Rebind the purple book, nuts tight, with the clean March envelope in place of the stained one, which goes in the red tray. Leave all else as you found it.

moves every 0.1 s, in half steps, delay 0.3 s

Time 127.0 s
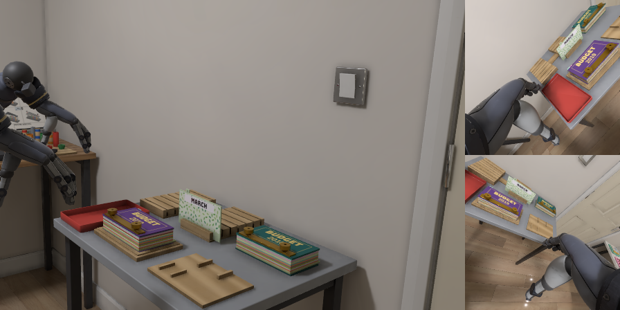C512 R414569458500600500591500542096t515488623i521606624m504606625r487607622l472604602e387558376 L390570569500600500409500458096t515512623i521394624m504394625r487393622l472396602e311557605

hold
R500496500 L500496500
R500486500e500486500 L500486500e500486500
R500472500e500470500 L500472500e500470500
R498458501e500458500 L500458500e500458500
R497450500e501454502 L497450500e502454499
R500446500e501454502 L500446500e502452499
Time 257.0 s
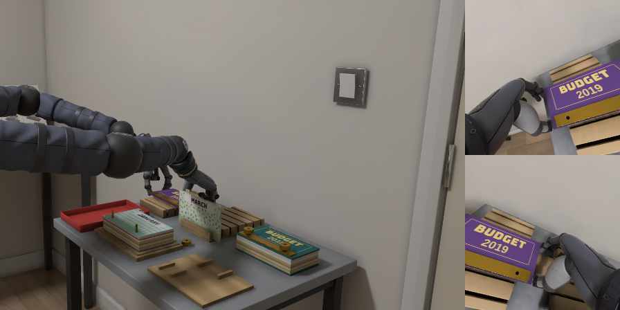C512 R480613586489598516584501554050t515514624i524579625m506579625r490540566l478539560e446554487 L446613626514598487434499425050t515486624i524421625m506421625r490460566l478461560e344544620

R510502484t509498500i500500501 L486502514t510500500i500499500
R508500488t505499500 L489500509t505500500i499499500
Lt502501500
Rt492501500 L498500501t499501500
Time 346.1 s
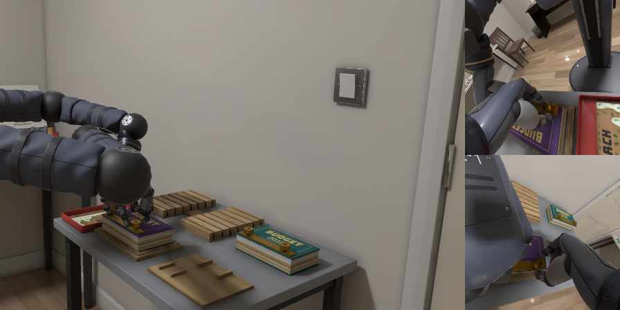C512 R449601520500600500598500521011t512528624i516565625m507544565r491541558l478541553e458552441 L429601543500600499521500598012t516471625i515433626m507456566r490459559l478459554e370546606

R499500498500498500500m500500506l501497503 L500500500500498500500t499501500m499500506l500500503
R499500498500482500500m500500505l501498503 L499500498500482500500m500500505r499500503l500500503
R500500500500460500500i499501500r499500502l501499503 L499500498500458500500m500500502l500500502e471492521
R500500500500434500500m500500502l500500502 L499500498500432500500i500501500m500500502r500500502
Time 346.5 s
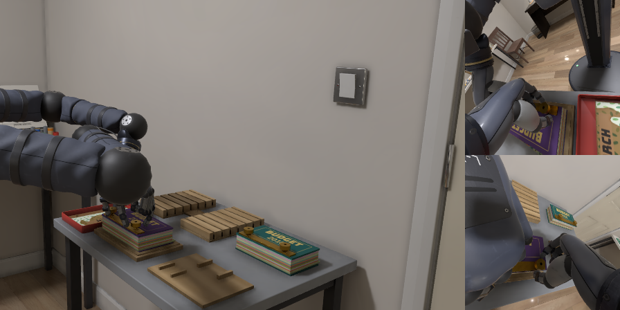C512 R449601520500600500598500521018t514523624i516569625m507544570r491541561l478541555e458552441 L429601543501600500521500598018t516476625i515429626m506457570r490459562l479460556e370546606

R499500498500412500500r500500502l500500502 L499498498500414500500r500500502l500500501e447468536
R500500497500412500500r500500502 L499500498500414500500i500501499
R500498497503424500500 L502498499500424500500r500501501l501500501e470438517
R500500500501432502500e490478454 L500500500500432500500r500501501
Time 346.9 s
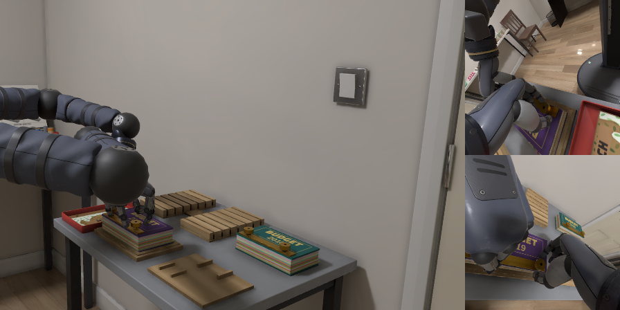C512 R449601520500600499588500547019t515523624i515570625m507544573r490541564l479539558e458550433 L429601543500600500492500600019t515476625i515429626m506457573r490459564l478460558e365544610

R500500500501434502500 L500498500500434500500l501501501
R500496500500438500500 L499498498497438500500
R499500498500440500500e497484487 L497502497497440500500e502482496
R502500499500440500500l500500501 L500500500500440500500
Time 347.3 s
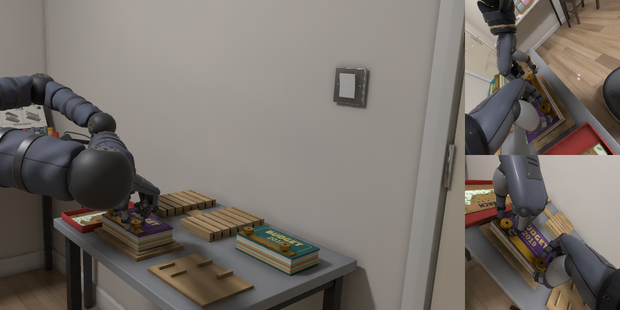C512 R448601520500600499547501588019t515523624i515571625m507543574r490541565l479539559e455546420 L429601543500600501439499579018t515476625i515430625m506457574r490460566l479460559e358533614

R503500500500436500500 L501500502501434502500
R501500502501428502500r500499501 L503498500500426500500
R501498502501422502500e506534526 L503498500499422498500
R500500500500410500500 L502500499500412500500
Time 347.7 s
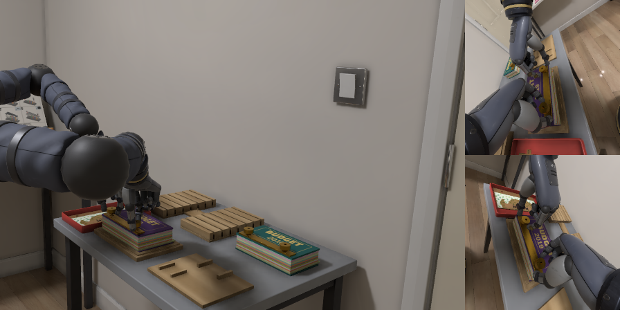C512 R448601520500600499504501600019t515523624i515571625m507543574r490541565l479539559e454543417 L428601543500600501411500545018t515477625i515430625m506457574r490460566l479461560e359528613

R499502498500398500500 L502502499501398502500e576512448
R497500500501390502500 L502500499500390500500
R498500501501390502500t500504500i500497500 L500500500500390500500t500496500i500502500e578520428
R498500501502396499500t500505500i500495500 L498502501501396502500t500495500i500504500
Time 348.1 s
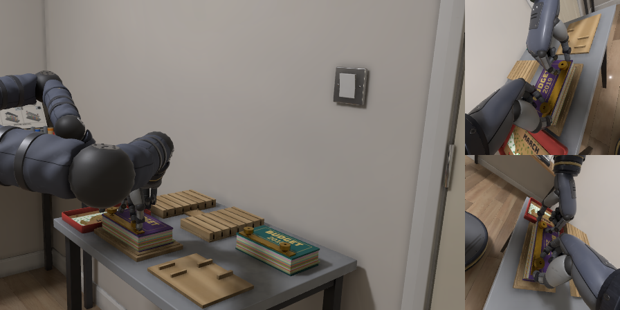C512 R449601520501600499441501581019t515523624i515571625m507544574r490540566l478539560e457549426 L429601543500600500402500479018t515476625i515430625m506457574r490460566l479461560e371533606

R500498500500408497500t500505500i500495500 L499500498503408503500e557502434
R500498500499440498500t501505499i501495499 L499500498501440502500i500504500e536484455
Rt502522493i503479493m500500498r500501498l501501498 Lt501487496i501510497m500500499r500500499l500500499
R499502498499514498500t503529489i505472489m500500497r500500497 L497502500501512502500t503471489i504525490m500500497r500500497l500500497
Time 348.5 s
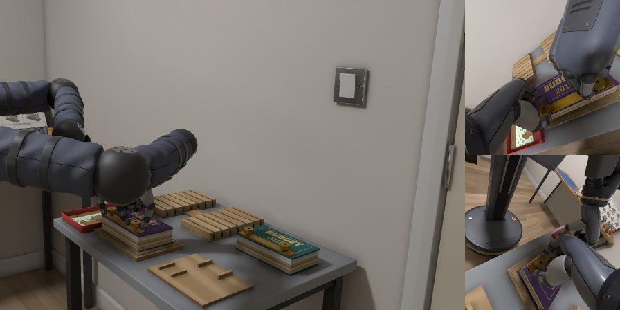C512 R448601520500600501403499524015t515526624i515568625m507544574r490540566l478539560e458551441 L429601543501600500438500421015t515474625i515431625m506457574r490460566l479461560e382537596

R500498500500542500500t504533486i506469486m500500497r500500497l501500497 L500498500501542502500t504468486i505529487
R500500500500570500500t504531487i506471487m500500497r500500497l501500497 L500498500500570500500t505465484i506532485m500500497r500500497l501500497
R499498498500590500500t504527489i504475489m500500497r500500497e495496419 L500496500497590500500t504465483i506533483m500500497r500500497l501499497
R500498500500602500500t505523492i504479492m500500497r500500497l500500498 L498498501498602501500t503468485i506531485m500500497
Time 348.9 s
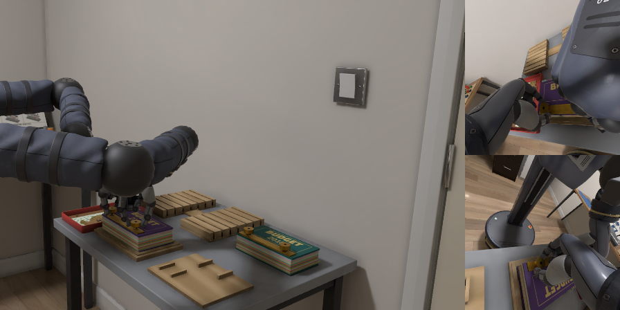C512 R449601520500600500400500507008t515531624i515563625m507544571r490540564l479539558e458551444 L429601543500600501454500411008t515469624i516436624m506457572r490460564l479461558e385534592

R499500498500606500500t505517494i498484494m500500497r500500497l500500498 L497498500500606500500t501475490i504523491m500500497r500500497l500500498
R497500497502600499500t512522492i493480491m500500497l500500498 L497498500499600498500t499480492i503519493m500500497r500499497l500500498
R499498498502592499500t513524491m500500497r500501497l500501498e487476443 L499496498499592498500t499482494i503518494m500500497l500500498
R498498501500584500500t511518494i500484494m500500497l500501498 L500498500499584498500t499486496i503514496m500500497r500499497l500499498
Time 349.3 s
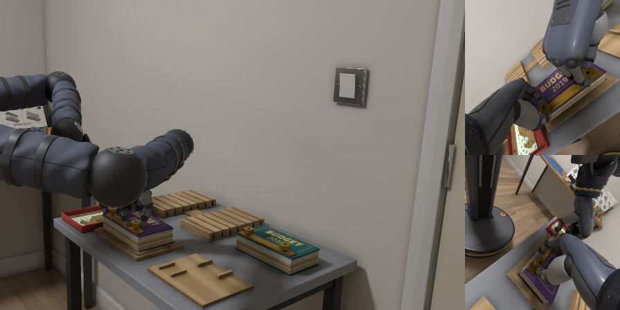C512 R449601520500600500420500560003t509533623i527560624m507544568r490540561l479539555e457550431 L429601543499600500413499451006t517468624i515436624m506457569r490460561l479460555e375531602

R498500501501574502500t510514496i497488496m500501498r500501498l500501498 L500498500497574500500t498488496i502512496m500500497e464472516
R497500500500568500500t510513496i497489496r500501498 L498498501498568501500t498489497i502511497m500499498r500499498l500499499
R499500498500566500500t506512497i499492498m500501499l500501499e497508497 L500498500500566500500t499493498i501508498l500499499
R498500501500564500500t502509498i500494498r499501499 L500498500499564498500t499494498m500499499r499498499
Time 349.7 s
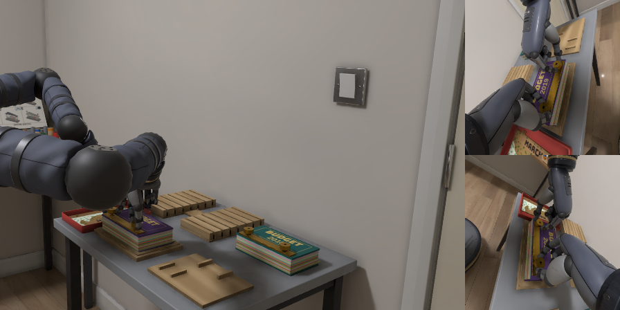C512 R449601520501600500483501599008t514530624i518563625m507544564r490541558l479540552e454546417 L429601543500600501403500525008t516469624i516436624m507457565r490459557l479460552e360528612

R498500501500562500500t500509498i501492498r499502499 L500498500499560498500t499492498e498512504
R498500501499560498500i501493498 L501498502500558500500i501509498e499556511
R501500502499562498500i501492498 L500498500500562500500t500490497i502509497e500586510
R501500502497576500500e508516525 L500498500500576500500t500488497i502510497e513604500
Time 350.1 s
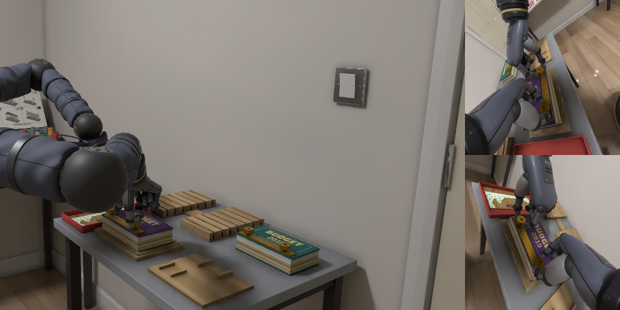C512 R449601520500600500525500597009t519530624i515564625m507545563r490542556l478541551e454547416 L429601543500600501422499562009t515469624i515435625m507456563r490458556l478459551e359523612

R500500500497588500500 L500498500500588500500e528592484
R501500502497592500500 L500500500499592498500i501511497
R500502500499590498500t500508498i501493498 L499502498499590498500t500490497i501510497
R500500500499564498500t500503499i500497499e505512571 L499498498500564500500t500496499i501504499
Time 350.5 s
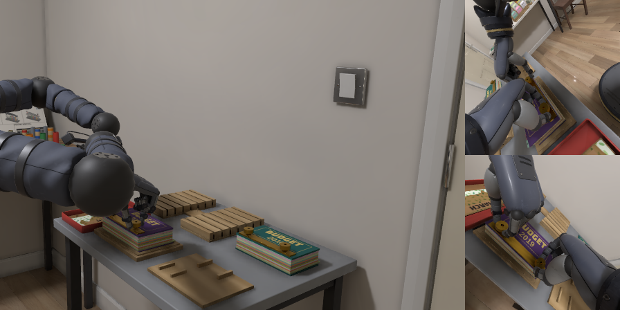C512 R448601520500600501567500574009t517530624i515564625m507545563r490543556l478541551e456550423 L429601543500600501459499591009t515469624i516436624m507455562r490457556l478459551e360540614

R500500500497528500500t501500500i500501500 Lt500501500i500499500
R500498500497490500500t501498500i500502500 L499498498500490500500t500502500i500498500
R499500498497462500500t501498500i500504500 L499500498502462499500t500503500i500497500e475486520
R500500497499434498500t501496500i500504500 L500500500503432500500i500497500
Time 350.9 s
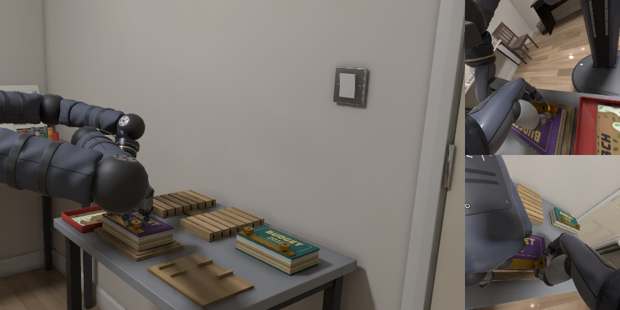C512 R449601520500600501597500525010t516530624i515564625m507545563r490543556l478541551e458554439 L429601543500600499517501599009t515470624i516436625m507455562r490457556l478459551e369548607

R499500498500414500500t500496500i500502500m500500501e490478415 L498498501501412502500i500499500
R500498500500414500500t499497500i500502500m500499505r500499502l501498503 L499498498499414498500t500503500m500501503r500501502l500501501e455452530
R500498500502424499500t498498500m500498507r500498506l501498505 L499500498499426498500i500499501m500501507r501503503l501503503e472420516
R500500500501432502500m500498508r500499504l500499504 L500500500500434500500t500503500m500501508r500502506l501502505e488412502
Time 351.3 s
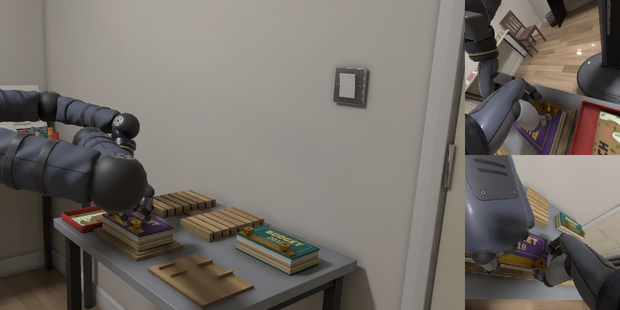C512 R449601520500600499588500547014t517527624i515568625m507545563r490543556l478541551e457553433 L429601543500600501492499600014t515473624i516433625m507455562r490457556l478459551e365546610

R502500499501436502500m499500506r500499506l500500502e491478464 L501500502498436501500i499498500m500500506r500501504
R502500499500438500500m499501504r500499505l500500502 L499498498498438501500m500500505
R500500500500438500500 L496500498500438500500m500500502r500500502l500500502
R500500500500438500500 L500500500500438500500m500500502r500500502
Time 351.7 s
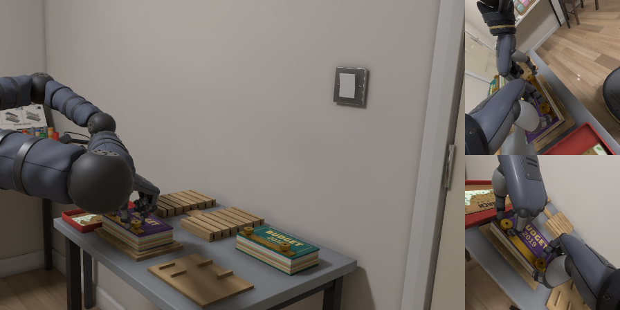C512 R448601520500600499548501588017t516524624i515570625m507543570r490541560l478539555e455549419 L429601543500600501439499579017t515476624i516431625m507457569r490460559l479461554e359532614

R502500499500434500500m500500501r500500501l501500502 L503500500500432500500r500500502l500500502
R500500500500426500500 L503500500500424500500r500500502l501500502
R501498502501420502500 L503498500499418498500r500500502
R500500500500408500500l500500501e510542546 L503500500500408500500r500500502e559518462
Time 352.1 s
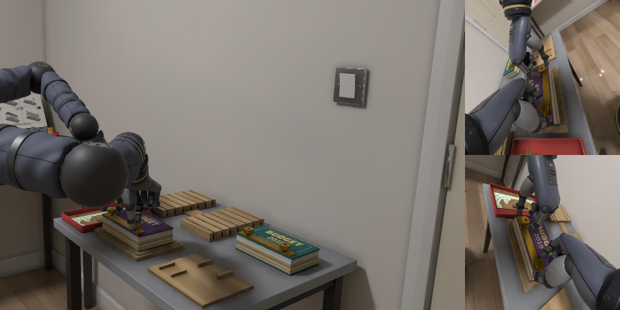C512 R448601520500600499504501600018t516524624i515570625m506544573r490540565l478539557e454545416 L428601543500600501411499545018t515476624i515430625m507457573r490460563l478461557e359526613

R499500498500396500500 L502500499500396500500l500500501
R499502498501390502500 L502500499501390502500e581514435
R500500500501390502500t499504500i500497500 L500500500501390502500t500496500i500503500
R498500501500396500500t499505500 L497500500501396502500t500495500e566520432
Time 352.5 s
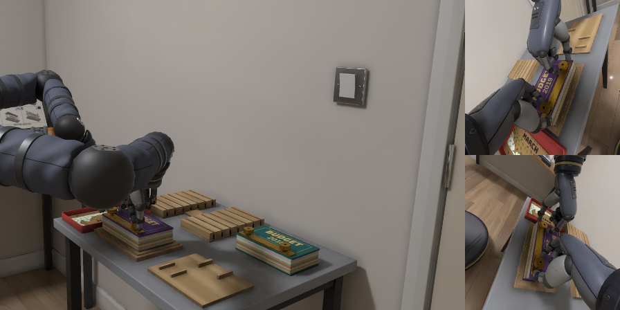C512 R449601520501600500440501580018t516524624i515570625m506543574r490540566l479539559e456552427 L429601543500600500403500477018t515476624i515430625m507457573r490460566l479461559e371533606

R498498501499410498500i500497500e503492586 L497500500501410502500i500503500e552498437
R500498500499444498500i500497500 L499500498501444502500i500503500
Rt500499500i500499500 L500500500501480502500t501494499i501505499l500500499
R499502498499516498500t502515496i502486497m500500499r500500499l501500499 L497502500501516502500t503475491i504524492m500500498r500500498l500499498e494486508
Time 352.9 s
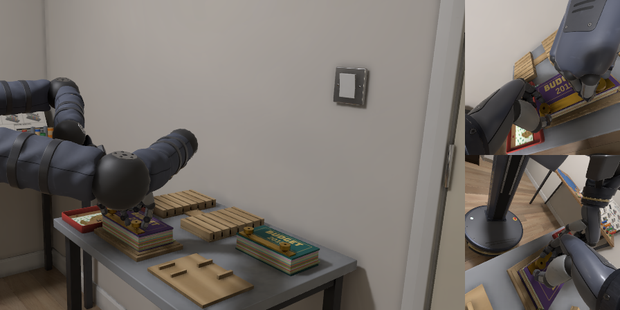C512 R449601520499600501403499523014t515527624i515569625m506543574r490540566l478539559e458553441 L429601543500600499440500420014t515474624i515432625m507457573r490460566l479461560e382536595

R500502500499546498500t504534486i505468487m500500497r500500497l501500498 L500500500500544500500t505459479i507539480m500500497r500500497l501500497
R500500500499572498500t507548472i508457473l501500497 L500500500500572500500t506457476i508540477m500500497r500500497l501499497
R500500500500590500500t507542477i507462478m500500497r500500497e494498414 L500500500500592500500t505459478i507538478m500500497r500500497
R500500500502602499500t506534484i505469484m500500497r500500497l501500498 L500498500500604500500t505464482i506535482m500500497r500500497l501499498
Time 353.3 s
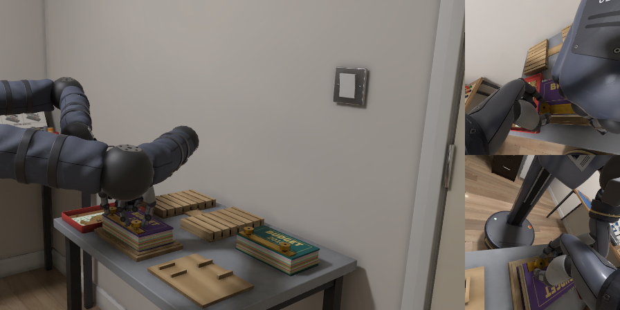C512 R449601520500600500400500508008t515530624i516564625m506543573r490540565l479539559e458553444 L429601543500600500453500412007t516469624i516436624m507457572r490460565l478461558e384533592

R500500500502606499500t505527489i503476490m500500497l500500498 L500498500500606500500t504470487i505530487m500500497r500500497l500500498
R500500500500602500500t504520493i502482494m500500497r500500497l500500498 L497500500500600500500t503477491i503523491m500500497r500500497l500500498
R500500500501594502500t502514495i502488496m500500497l500500498e487476443 L499500498499594498500t503484495i502515495m500500497l500500498
R500500500501584502500t501510497i501492497m500500497r500501497l500501498 L499500498498586501500t502490497i502511497m500500497r500499497l500499498
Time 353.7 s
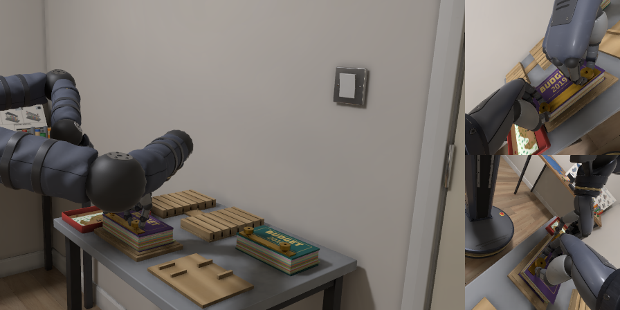C512 R449601520501600500421501561006t514532623i516563624m506543570r490540562l479539556e457552431 L429601543500600501412500453006t515468623i516436624m507457569r490460562l479460556e375530602

R498500501501574502500t500506498i501495498m500500497r500501497l500501498e492492475 L497500500498576501500t501493498i501508498m500500497l500499498
R498500501500570500500 L499500498498568501500t500495499i501506499m500499498l500499498
R500500500500568500500t502514496i502487497m500501499r500501499l500501499 L499500498497564500500t500494499i501508498r500499499
R500500500500562500500t504526491i504476491r500502500 L500500500499562498500t501488497i502513496
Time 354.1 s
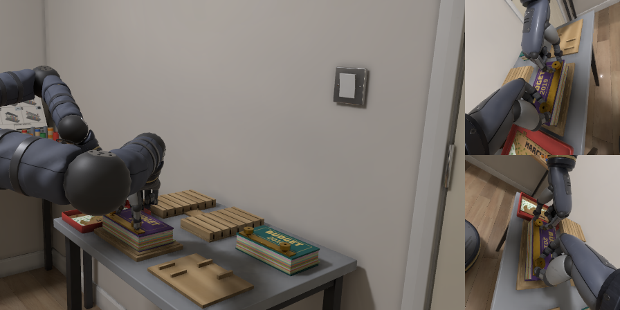C512 R449601520500600500485500599008t515531624i515564624m506543565r490541558l479540553e454548416 L429601543500600501404499527008t516468624i515435625m507457565r490459558l478459553e360527612

R501500502500558500500t506538482i507464482 L501500502502558499500t502487496i503514496r499498499
R501500502500558500500t505535483i506466483r499501499 L502500499500558500500i502514496m500499500e502552509
R501500502500564500500t505532486i506470486m500501499 L500500500500564500500t501488497i502513497e503592510
R500500503500576500500t504527490i504475490l500501499 L498500501500576500500i501511497
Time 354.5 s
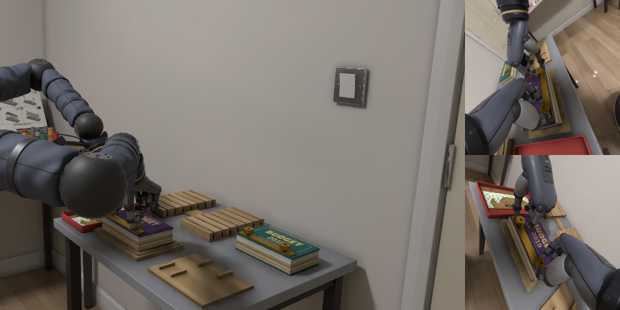C512 R448601520500600500527500596008t515531623i515564624m506544564r490542557l478541552e454549416 L429601543500600500423500563008t515469624i515435625m507456563r490458557l478459551e359524612

R498500501499586498500t503521493i502481493 L498500501500586500500t500489497e532588482
R500500500499590498500t503515495i502487496r500501499 L499500498500592500500t500493498i502508498
R500500500498588501500t502510497i502491497 L499500498499588498500t500495499i501506499
R500500500498560501500t501504499i501496499r501500500 L499500498500560500500t500498500i500502500
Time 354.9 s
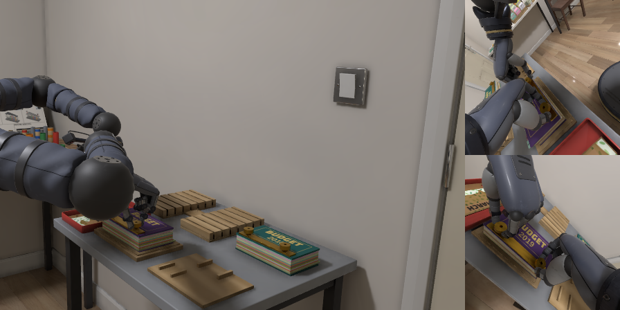C512 R448601520500600500574500567008t514531624i515563624m506545563r489543556l478542551e456554428 L429601543500600501468499595008t516468624i515435625m507455563r490457556l478459551e363542612

R500500500497526500500t499500500i500501500r500499500 L497500500500526500500t501500500i500499500
R500500500499508498500t500499500i499502500 L498500501500508500500t501501500i500498500
Rt500498500i499503500r499500500 Lt501502500i500497500
Rt501497500i500504500 Lt500503500i500496500
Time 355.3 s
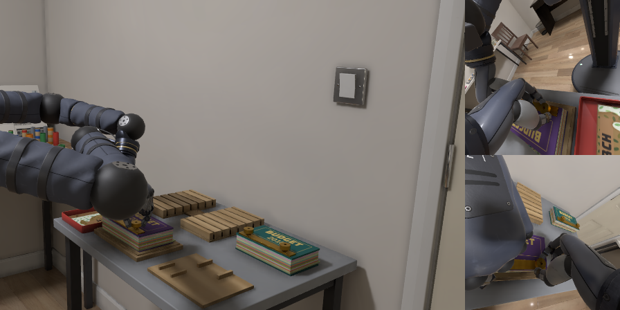C512 R449601520500600500597500524009t514530624i516564625m506545563r490543556l478542551e457558440 L429601543500600499517500598010t515470625i515435625m507455563r489457556l478459551e370548607

Rt501494500i500505500m500499505r500499504l501498502 Lt500505500i500496500m500501504r500500503l501502502
Ri500502500m500499506l501498505 Lt499504500i500498500m500502507r500501504l501502505
R499500498498498501500t501497500m500500506r501498507l500498504 L500500500502498499500m500502508r501504505l501502505
R500500500500482500500i500500501m500500506l501498503 L500500500500482500500m499500506r500502505
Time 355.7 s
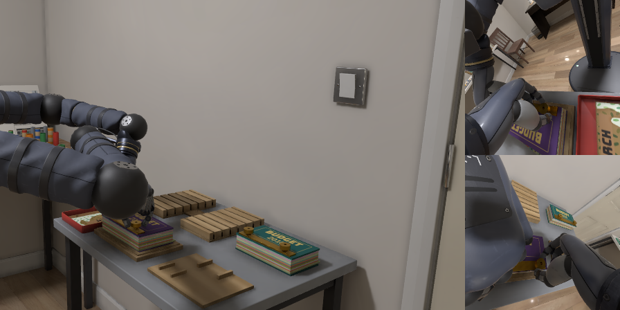C512 R449601520501600500598499520014t514527624i515567625m506545563r489543556l478542551e457558441 L429601543500600499521501598014t516472625i515432625m507455563r490457556l478459551e370548606

R502500499500458500500m500499505r500500503l501499504e500482456 L500498500500458500500m499500502r500499504l500500502e473488520
R500500500500432500500r500500502l501500504 L500500500501432502500m500500502r500499503l500500502
R499498498501414502500m500500502r500500502 L499498498500414500500m500500502r500500502e447470536
R499498498501416502500 L499500498499416498500l500500502e457448530
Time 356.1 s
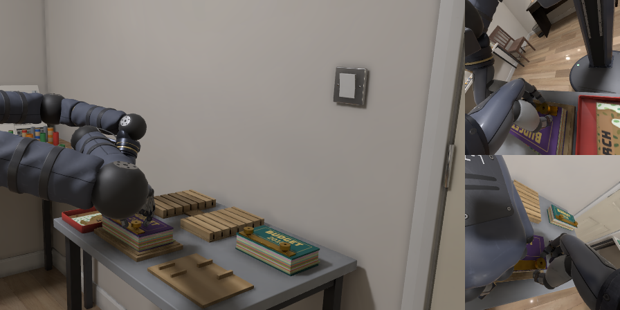C512 R449601520500600500597500525019t515523624i515570625m506544570r490540563l478539555e457558440 L429601543500600500516500599018t515476625i515429625m507457571r490460562l479461556e369548607

R499498498502426499500r500500501 L500498497499426498500r500501501e475418513
R500500500500434500500e490482456 L500500500500434500500e489412499
R503500500501438502500 L500498500500438500500r500500501
R502498499501440502500e494474477 L499498498498440501500
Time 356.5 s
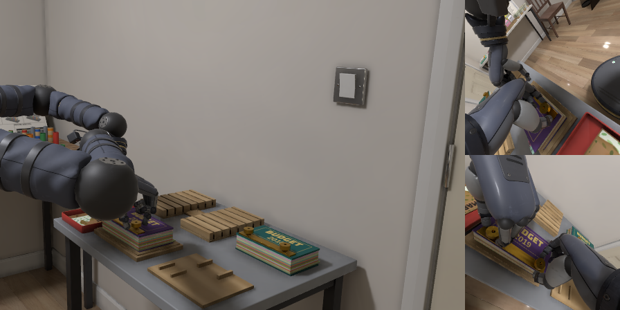C512 R448601520500600499564500577019t515523624i515571626m506544574r490540565l479539559e455552422 L429601543501600500455500589018t515476625i515429625m506457574r490459565l478461559e359536614

R499502498500440500500 L497502500498440501500
R500498500500440500500 L500500500500440500500
R501500502500434500500 L500500500500434500500
R503500500501426502500 L503500500500424500500
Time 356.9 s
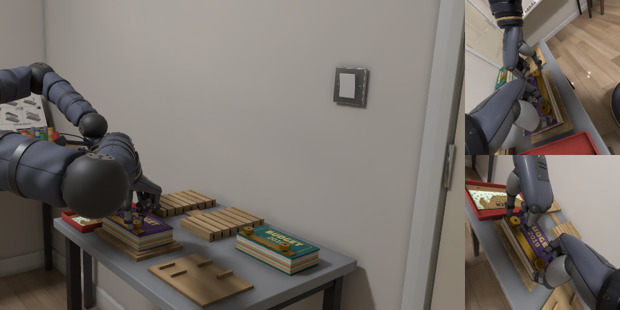C512 R449601520500600499528501596019t515523624i515571626m506544574r490540566l479539559e454549417 L429601543500600501424500565018t515476625i515429625m506457574r490460566l478461559e359526613

R500500500501420502500 L503498500500418500500e541522477
R499500498500408500500 L503500500500406500500
R499500498500396500500 L502500499500396500500e575514446
R498500501500390500500 L502500499500390500500
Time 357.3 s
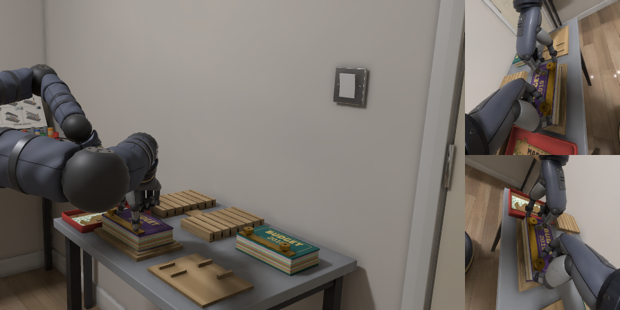C512 R449601520500600499480501598019t515523624i515571626m506544574r490540566l479539559e454548418 L428601543500600501402499521018t515476625i515429625m506457574r490460566l478461559e361529612

R498500501500388500500t500503500i500495500 L500500500501390502500t500496500i500504500e579520427
R498500501500396500500t500504500i500494500 L500500500501396502500t500495500i500505500
R500500500500408500500t500504500 L500500500501408502500i500505500e554514437
R500500500500440500500t500504500 L499500498501440502500t501486496i502513496m500500499r500500499e534496456
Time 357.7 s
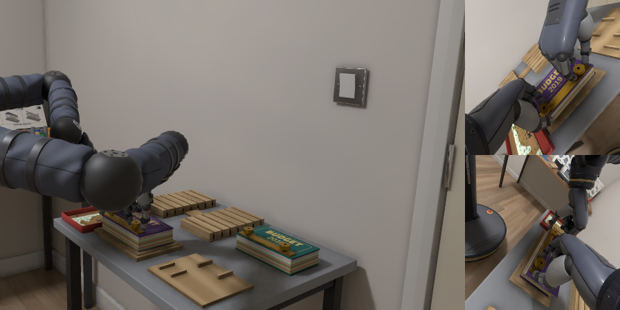C512 R449601520500600500420500560019t515523624i515570626m506544574r490540566l479539559e457551431 L429601543500600499413500450018t515476625i515429625m506457574r490460566l478461559e375532602

Rt500508498i501489497 Lt503472490i504526490m500500497r500500497l501499498e515480477
R499500498499514498500t502519494i504477492m500500497r500500497l500500498 L499500498501514502500t500499500i499500500m500500501r500500501l501500500
R500498500499542498500t500501501i500499500m500500501r500500501l500500501 L500500500500542500500t501494499i500505499m500500501r500500501
R500498497500568500500t500499501i500499500m500500501r500500501l500500501 L498500501500568500500t502484495i502515495m500500499r500500499l500500499
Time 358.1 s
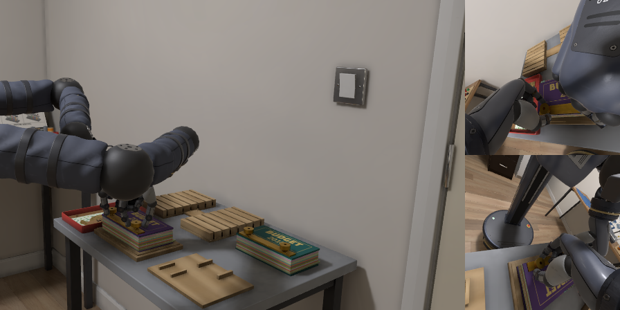C512 R449601520499600501400499498012t515528624i515566626m506544574r490540566l479539559e458552448 L429601543500600500461500408009t515471624i516436625m506457573r490460566l478461559e386534589

R500500500500590500500t501507498i500492497m499500500r499500500l501500500e494498414 L498500501500590500500t502478493i504520493m500500497r500500497l500500497
R500500500500604500500t502514496i502485495m500500497r500500497l500500497 L500500500500602500500t500484495i502515496m500500497
R500500500502608499500t501509497i501490497l501500497 L499498498500608500500t499486496i502513496m500500497r500500497l501499498
R500498500502602499500t501507498i501493498m500500497r500500497l501500497 L497498500500602500500t499488497i501512497m500500497r500500497l501499498
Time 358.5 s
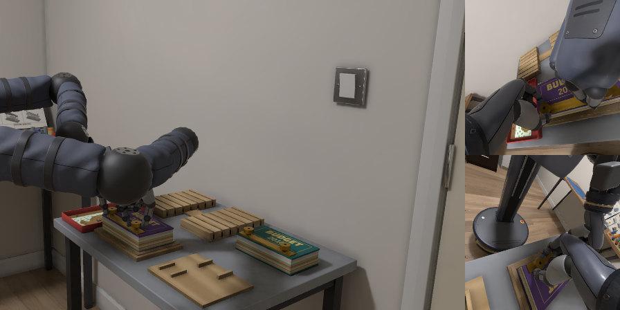C512 R449601520500600500403500526011t515528625i516564626m507544574r490540566l479539559e458553441 L429601543500600500437500422008t516470624i515436625m506457573r490460565l479461559e383531594

R499498498503594500500t501505499i501494499m500500497r500500497l501500498e486478439 L497498500499594498500t499492498i502509498m500500497l501499498
R500498500503586500500m500500497l500500498 L497500500497586500500t498495498i501507498m500500497r500500497l500500498
R499498498500576500500m500500497r500500497l500500498 L497500500498578501500t498497499i501506498m500500497l500500498e464472516
R497500500500570500500t501503499i500496499m500500497e494506487 L497500500498570501500t498499500i501505499m500499498r500499498l500499499
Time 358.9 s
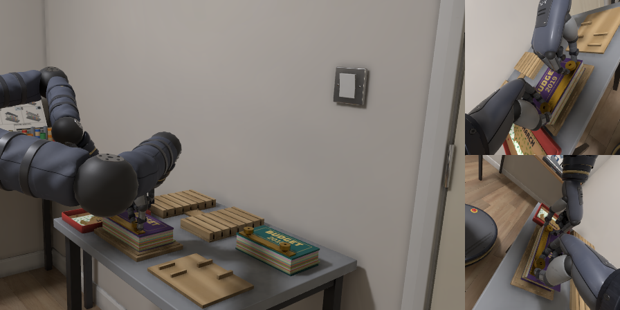C512 R449601520501600499455501589009t514529624i516562625m506544570r490540562l479539556e455550420 L429601543500600501400500495008t516469624i515435625m507457568r490460561l479460555e365528610

R500500500500566500500t502503499i500498499r500501499l500501499 L500500500498566501500i501505499m500499500r500498500
R500500500500562500500t502502499m500501500l500501500 L500500500497562500500t500496499i502511498l500500501
R498500501500558500500t502502500i500498499m500500502r500501501l500500501 L500498500499556498500t500497499i501508498r499499500e495526509
R498498501500556500500t501503499i500497499r499501502 L501500502499554498500t500498499i501506498e493562516
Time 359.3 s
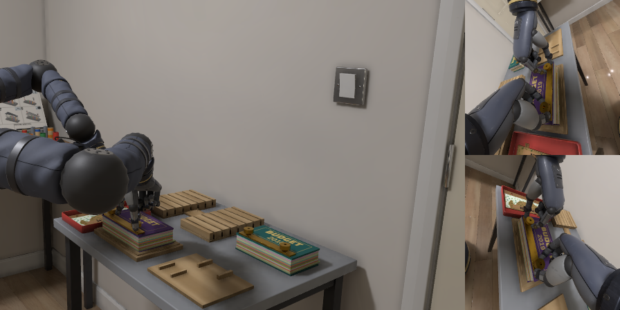C512 R449601520501600499503500600010t514528624i516562625m506544567r490540559l479539554e454549416 L429601543500600501410499543008t515469624i515434625m507456565r490460559l479459553e360524612

R500498500500560500500t501507499i500493498m500500501r499501501 L498500501500560500500i501504499m500500501e500590513
R500500500500572500500t502510498i501491498m500500498r500501498l500501499 L498498501500574500500t499499499m500500502r500501501l500500501e511602501
R498500501500586500500t502510498i502489497m500500497l500501498 L498500501500586500500t500495499i501508498
R498500501500592500500t502511497i502489497m500500497r500501497e514522587 L498500501499590498500t500490498i502514496m499500500l501500500
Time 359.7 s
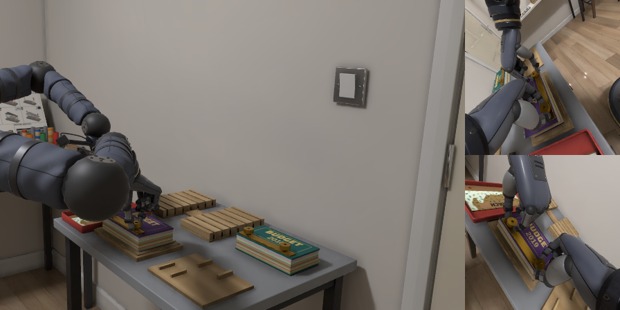C512 R449601520500600500545500589011t515528624i516563625m507544568r490541560l479540554e454551418 L429601543500600501436500577009t515470624i515435625m507456566r490458559l478459554e359527613

R500500500500590500500t501509498i501490497l500500498 L500500500499590498500t501488497i502516495m500500498r500499499l500500499
R500500500499564498500t500504499i500496499m500501500r500500499l501500500 L500500500500566500500t500494499i501506499m500500499
R500500500497530500500t500499500i500501500m500500502r500499501l500500501 L499500498500532500500t500500499i500498500m500500501r500501500l500500501
R499500498498494501500t500499500i500502500 L499500498502494499500t500502499i500496500m500500501r500501501l500500501
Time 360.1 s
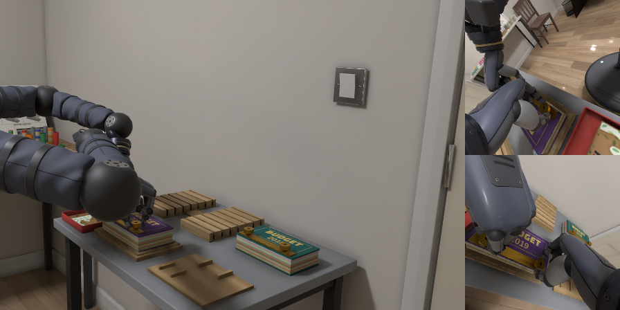C512 R449601520500600500587500549009t515529624i516562625m507544565r490542558l478541553e457555431 L429601543500600500489500599009t514469624i516435625m506456567r490459560l478459554e365544611

R499500498500464500500t501498500i500504500r500500501 L499500498500464500500t500503499i500495500
R499500498500436500500t501497500i500504500e496480436 L500500500501436502500t500503500i500495500
R500500500500414500500t500497500 L500500500501414502500i500497500
R500498500500414500500t500498500i500503500m500500502r500500502l500500502 L500498500500414500500t501502501m500500503r500500502l501500501
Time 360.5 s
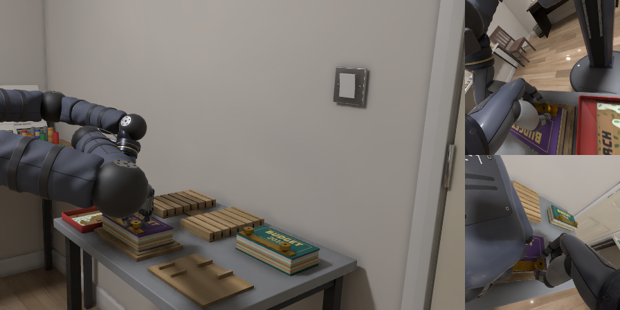C512 R449601520500600500596500529012t514527624i516564625m507544566r490542558l478541553e457557437 L429601543501600500512500599012t514472624i516433625m506456567r490459560l478459554e368546608

R499498498500426500500i500503500m500499505r500500503e489478439 L499498498499426498500t501502500m500501505r500500504l501501503e473418514
R500498500501436502500m500500506r500500504l501498503 L500498500500436500500t501502500m500501505r500501504e492392499
R500500500501438502500m500500505l501499504e493472467 L500498503500440500500i499500500m500500504r500501503l501501503
R499502498501440502500l501499503 L499500498500442500500r500500502l500500502
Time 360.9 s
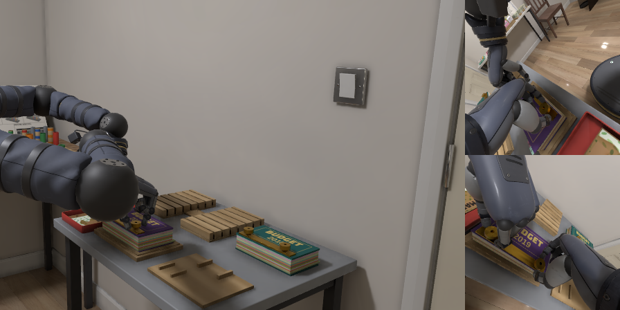C512 R449601520500600499570500572017t515524624i516568625m507544567r490542559l478541554e456553425 L429601543500600501462499593017t514474624i516429625m506456568r490459560l478459555e360542613

R500500500501444502500r500500502 L499500498500442500500r500500502
R501498502500444500500l500500501 L499500498500442500500l500500501
R502500499502440499500l500500501 L500502500500440500500m500500501
R500500500502432499500r500499501 L503500500500432500500
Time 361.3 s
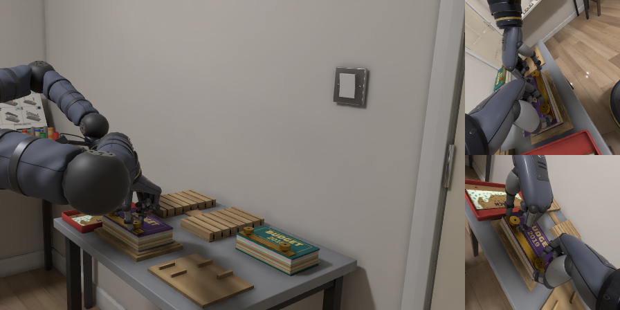C512 R449601520500600499525501597018t515524624i516570625m507544573r490542563l479539558e454548416 L429601543500600501422499563018t515476624i515429625m506457573r490460565l479461559e359523612

R500500500500426500500 L503498500499424498500e530522486
R500500500500416500500r500499501e509530542 L502498499499414498500
R500500500500402500500 L502500499500402500500
R500500500501392502500 L502502499501394502500e580516439
